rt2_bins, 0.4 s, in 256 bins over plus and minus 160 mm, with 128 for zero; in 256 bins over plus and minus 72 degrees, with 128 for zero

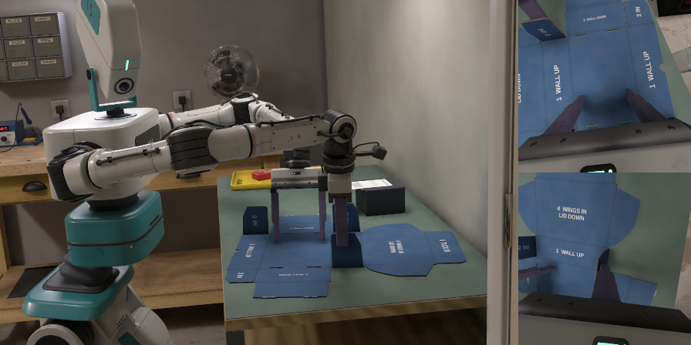R 601 -164 67, 0 16 -99, 1 -99 -16, 0. L 494 15 18, 0 -35 -94, -100 -1 0, 100. Base. Camera 624 -1553 548, -13 96 -23, 99 12 -7

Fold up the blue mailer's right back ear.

0 128 163 94 113 128 128 255 128 128 128 128 128 128 56 128 128 128
